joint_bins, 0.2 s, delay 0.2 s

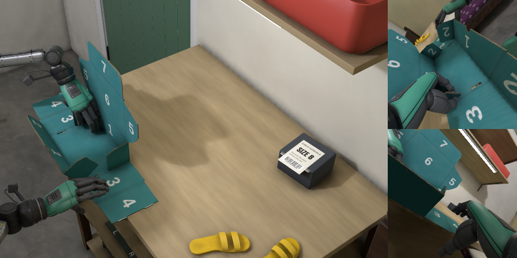R joints -5 40 -39 112 -71 -51 103, 457 -189 817, 74 -8 -67, 67 -8 74, 92, tips 15 -7 125, 21 100 125, 4 100 125, -12 101 122, -28 100 104. L joints 52 23 -45 66 69 -74 -67, 566 109 823, 12 12 -98, -4 99 12, 23, tips 16 -41 123, 20 -53 122, 2 -104 126, -12 -107 122, -29 -105 102. Torso joints 285. Base. Camera 142 -1145 1978, 41 60 -68, 83 -56 0

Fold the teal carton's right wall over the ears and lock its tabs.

128 128 128 128 128 128 128 246 128 128 128 128 128 128 128 128 128 128 128 128 128 128 128 128 128 128 128 128 128 128 19 128 128 128 128 128 128 128 128 128 128 128 128 128 128 128 128 128 128 128
